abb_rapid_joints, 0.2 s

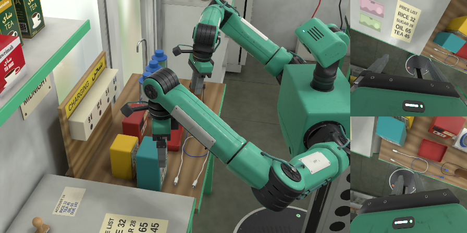R joints 123 28 -88 104 -64 96 -118, 487 -55 353, 12 3 -99, 29 -96 1, 30. L joints 120 45 -89 79 -72 115 -142, 604 334 399, 0 0 -100, 0 -100 0, 110. Torso joints 537. Base. Camera 587 1211 1148, -2 -81 -59, -100 2 1
T_ROB_R: MoveAbsJ [122.5,27.7,-87.8,104.5,-64.3,95.7,-117.9], vmax, fine, tool0;
T_ROB_R: g_MoveTo 29.5;
T_ROB_L: MoveAbsJ [120.2,45.3,-89.4,78.8,-72.3,115.3,-142.3], vmax, fine, tool0;
T_ROB_L: g_MoveTo 110.0;
Set_torso [537.3];
Set_base [0.0,0.0,0.0];

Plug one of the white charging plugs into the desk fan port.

T_ROB_R: MoveAbsJ [118.5,27.7,-88.2,110.3,-70.7,88.9,-121.4], vmax, fine, tool0;
T_ROB_L: MoveAbsJ [120.2,45.4,-89.4,79.0,-72.3,115.2,-142.3], vmax, fine, tool0;
Set_torso [538.3];
